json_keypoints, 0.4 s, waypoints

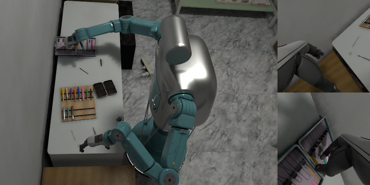R 603 -452 207, -21 -52 -83, 98 -12 -17, 8, tips 15 31 125, 15 62 125, 6 44 73. L 465 322 334, 0 0 -100, -100 0 0, 96, tips 15 12 123, 21 -106 124, 4 -106 125. Base. Camera 471 874 1598, -15 -56 -82, -99 9 13
{"right": {"points": [628.1, -390.0, 306.4, 589.4, -450.8, 209.4, 616.6, -454.1, 204.6], "thumb": [14.8, 30.5, 124.6], "index": [15.3, 62.5, 125.5], "middle": [5.9, 44.0, 73.4]}, "left": {"points": [464.4, 321.8, 453.6, 406.7, 321.9, 333.5, 522.7, 321.9, 333.7], "thumb": [15.1, 12.0, 123.1], "index": [21.2, -105.7, 124.2], "middle": [4.1, -106.2, 125.3]}, "base": [0.0, 0.0, 0.000]}

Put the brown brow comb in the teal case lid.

{"right": {"points": [626.9, -381.3, 327.1, 590.4, -442.2, 229.6, 614.4, -444.9, 225.4], "thumb": [14.8, 33.5, 123.6], "index": [15.4, 61.4, 125.0], "middle": [5.9, 44.0, 73.7]}, "base": [0.0, -0.1, 0.000]}
